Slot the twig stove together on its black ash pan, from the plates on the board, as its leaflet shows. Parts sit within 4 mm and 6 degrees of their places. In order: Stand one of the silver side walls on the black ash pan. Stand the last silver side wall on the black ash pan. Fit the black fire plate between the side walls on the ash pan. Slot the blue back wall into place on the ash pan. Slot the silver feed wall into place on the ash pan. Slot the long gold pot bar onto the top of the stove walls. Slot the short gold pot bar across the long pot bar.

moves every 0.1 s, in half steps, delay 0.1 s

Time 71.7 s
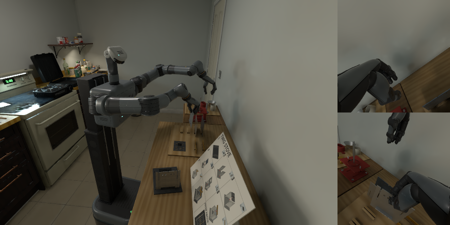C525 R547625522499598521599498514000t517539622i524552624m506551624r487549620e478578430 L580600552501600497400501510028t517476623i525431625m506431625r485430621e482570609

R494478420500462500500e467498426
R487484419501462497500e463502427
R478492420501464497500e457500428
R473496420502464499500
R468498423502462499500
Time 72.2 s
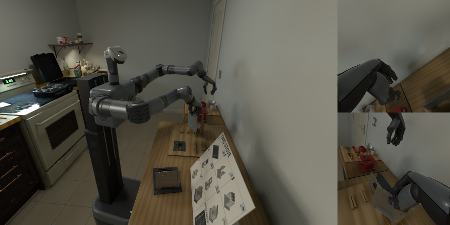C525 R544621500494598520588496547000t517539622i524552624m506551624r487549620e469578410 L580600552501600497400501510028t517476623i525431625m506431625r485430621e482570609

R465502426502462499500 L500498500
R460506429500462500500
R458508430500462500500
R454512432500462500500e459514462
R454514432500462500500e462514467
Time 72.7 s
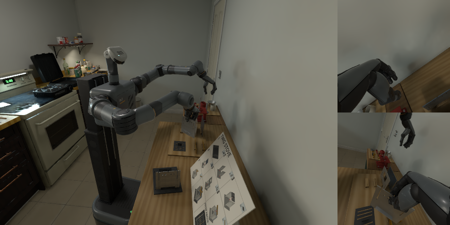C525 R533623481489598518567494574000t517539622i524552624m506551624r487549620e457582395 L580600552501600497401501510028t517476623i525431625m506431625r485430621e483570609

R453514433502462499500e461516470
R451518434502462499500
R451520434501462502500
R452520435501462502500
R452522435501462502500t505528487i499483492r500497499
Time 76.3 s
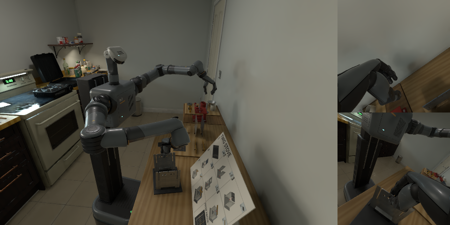C525 R496649427481598504477492597000t517539623i524552624m506551624r487549620e430593380 L580600552501600497400501510028t517476623i525431625m506431625r485430621e483570609

R504504507492502507500
R510504508492500507500
R510504508494500506500
R506502506495500503500
hold
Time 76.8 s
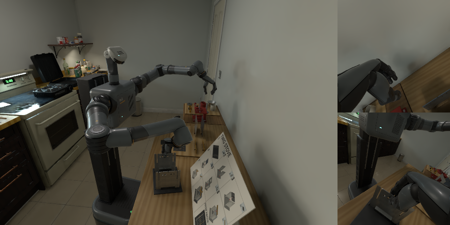C525 R498650428476597499477496597000t518539623i524552624m506551624r487549620e434594381 L580600552501600497400501510028t517476623i525431625m506431625r485430621e483570609

R500500500500500500500
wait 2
Rt502521491i499487494m500494497
R498498501t501507497i500495498m500498499r500499500
R498496501t500499500i500501500m500501500r500501500
R499496498t500499500i500501500m500501500r500502500
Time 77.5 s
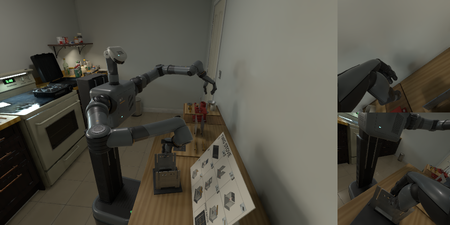C525 R498650429476597498477496597000t517538623i524553625m506552624r487550621e435594382 L580600552501600497400501510028t517476623i525431625m506431625r485430621e483570609

R500492500t500499500i500502500m500502500r500502500
R500486500t500499500i500502500m500503500r500503500
R500476500t500495500i501507500m500507500r499507500
R500466500t500489500i501512500m500512500r499513500
R499460503t500489500i501513500m500513500r499510500
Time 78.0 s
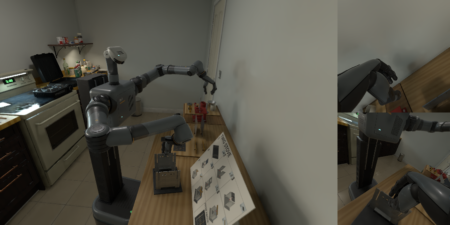C525 R498646428476597498477496597007t517534623i524558625m506557624r487555620e434593381 L580600552501600497400501510028t517476623i525431625m506431625r485430621e483570609

R501460506m500510500r499509500
R509472523r499508500
R518488545i500501500
R525502569501504497500e535506516
R532512584501510495500e536510518
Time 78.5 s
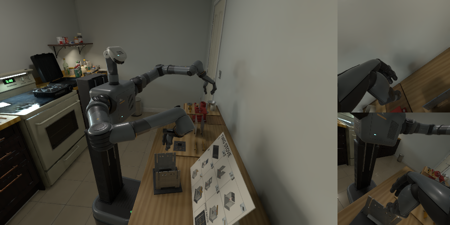C525 R501639438477597499478496598028t517525623i526569625m506569624r485569621e439592383 L580600552501600497401501510028t517476623i525431625m506431625r485430621e483569609

R536522591501514490500e534510517
R537532590501518486500
R538540587500520484500
R540548586500522484500
R539550584500520484500
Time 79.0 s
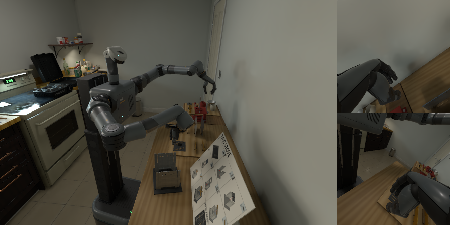C525 R510647459486599501492498600028t517525623i526569625m506569624r485570621e447596388 L580600552501600497400501510028t517476623i525431625m506431625r485430621e483570609

R538548582500520484500
R535542577498518485500e529516525
R528534570499516487500
R521528555499510491500
R516524542499506494500
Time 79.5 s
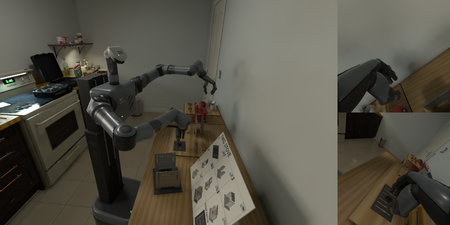C525 R520658480498600501508500600028t517525623i526569625m506569624r485570621e455601395 L580600552501600497400501510028t517476623i525431625m506431625r485430621e483570609

R511518526
R507510515
R503506505
hold
hold
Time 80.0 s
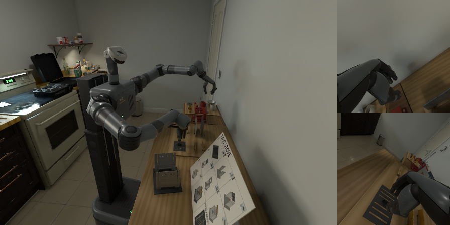C525 R522661485500600500510500600028t517525623i526569625m506569624r485570621e459604399 L580600552501600497400501510028t517476623i525431625m506431625r485430621e483570609

hold
R501510502t500504500i500495500m500496500r500496500
R501524502500498500500
R501538502t500504500i500495500m500496500r500496500
R501544502t500503500i500495500m500496500r500496500
R500538500t500503500i500495500m500496500r500496500
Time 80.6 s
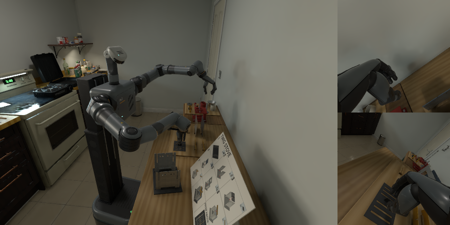C525 R522667485500600500509500600020t517528623i525564625m506565624r486566621e459606400 L580600552501600497400501510028t517476623i525431625m506431625r485430621e483570609

R500524500i500495500m500496500r500496500
R500510500t499503500i500495500m500496500r500496500
Rt499503500i500495500m500496500r500496500
Rt500503500i499495500m500496500r500496500
Rt500503501i499494500m500496501r500496500
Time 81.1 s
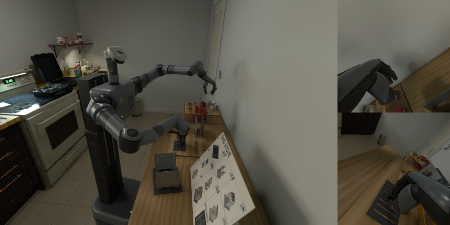C525 R522672485500600500509500600008t517533623i524556625m506558624r486559621e459609401 L580600552501600497400501510028t517476623i525431625m506431625r485430621e483570609

Rt500503500m500496500r500496500
Rt500504500i500499499m500495500r500496500
Rt500505500m500495500r500496500
Rt500503499i500496499m500499500r501494500
Rt502514495i499489497m500497498r501493500
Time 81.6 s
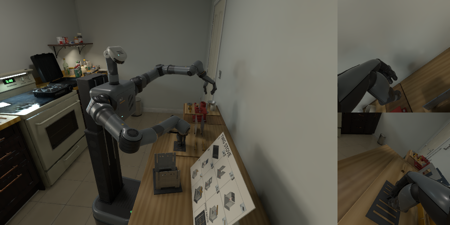C525 R523672485500600500509500600001t517536624i524554624m506553625r487554621e459609401 L580600552501600497400501510028t517476623i525431625m506431625r485430621e483570609

Rt503525488i499483493m500493495
Rt504530485i498481491m500492494
Rt504529486m500492495
R500496500i498481491m500491495
R500488500m500490495
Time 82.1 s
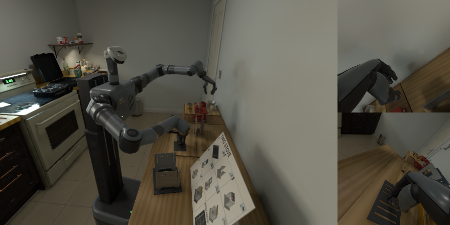C525 R523672485500600500509500600000t516539623i524551625m506554624r487547621e459609401 L580600552501600497400501510028t517476623i525431625m506431625r485430621e483570609

R499478498e502484496
R498470497e500480493
R496462489e495478487
R492456472
R488452453
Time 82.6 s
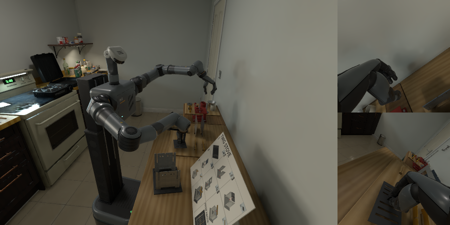C525 R522665483500600500509500600000t515539623i524551625m506554624r487547621e459605399 L580600552501600497400501510028t517476623i525431625m506431625r485430621e483570609

R484444438
R480440428501500502500
R480438423t506528487
R478440420501498502500
R476442417501494502500e450466467
